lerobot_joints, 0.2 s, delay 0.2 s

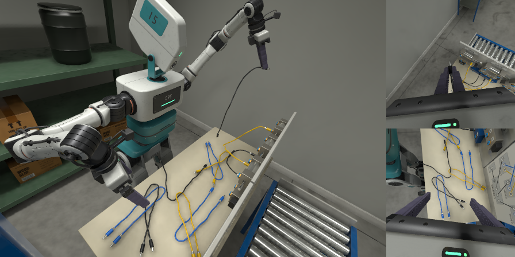R joints 79 87 -50 101 116 -104 -50, 374 -400 249, 12 38 -92, 95 -30 0, 128. L joints 157 30 -114 66 104 -113 61, 469 330 546, 41 33 -85, 63 -78 0, 12. Torso joints 370. Base. Camera 672 -615 764, -40 70 -59, 81 58 14
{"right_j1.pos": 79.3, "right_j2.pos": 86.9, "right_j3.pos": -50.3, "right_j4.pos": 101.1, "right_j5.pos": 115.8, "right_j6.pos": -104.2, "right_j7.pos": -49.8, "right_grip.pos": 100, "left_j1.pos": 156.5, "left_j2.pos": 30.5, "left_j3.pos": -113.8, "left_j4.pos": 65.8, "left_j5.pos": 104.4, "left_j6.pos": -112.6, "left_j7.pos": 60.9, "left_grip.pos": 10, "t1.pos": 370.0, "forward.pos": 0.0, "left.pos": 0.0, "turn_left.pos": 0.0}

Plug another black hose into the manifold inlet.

{"right_j1.pos": 79.3, "right_j2.pos": 86.8, "right_j3.pos": -50.3, "right_j4.pos": 101.1, "right_j5.pos": 115.9, "right_j6.pos": -104.3, "right_j7.pos": -49.8, "right_grip.pos": 100, "left_j1.pos": 157.2, "left_j2.pos": 21.9, "left_j3.pos": -117.9, "left_j4.pos": 47.4, "left_j5.pos": 102.0, "left_j6.pos": -115.1, "left_j7.pos": 51.1, "left_grip.pos": 0, "t1.pos": 369.9, "forward.pos": 0.2, "left.pos": 0.0, "turn_left.pos": 0.0}
